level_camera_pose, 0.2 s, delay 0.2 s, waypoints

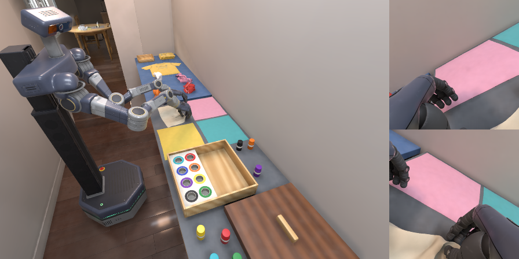R -78 722 1064, -2 98 17, 95 -3 32, 10, tips 16 35 124, 21 59 127, 4 60 125, -13 61 122, -28 62 110. L -105 719 1213, 30 95 -7, -90 25 -36, 49, tips 15 -16 124, 21 -79 126, 4 -79 125, -12 -80 121, -28 -82 109. Base. Camera 750, 0 63 78, 100 1 0
R480681516498598517595497532010t500500500i500500500m500500500r500500500l500500500 L474680553530595493410525464049t500500500i500500500m500500500r500500500l500500500 B500500500

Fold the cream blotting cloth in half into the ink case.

R481680516497599517595497532033t500489501i500512499m500510501r501508499l501510499 L474679553529595492410525465050t500501500 B500501500
